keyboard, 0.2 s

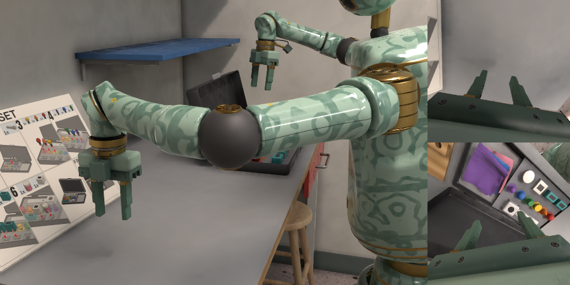R 162 249 1611, -11 99 -4, 48 1 -88, 76. L -200 374 837, 0 100 -1, 95 -1 -32, 47. Base. Camera 469, 0 27 96, 100 1 0

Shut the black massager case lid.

R> a14 r17 s8 k1 e8 j1 z3
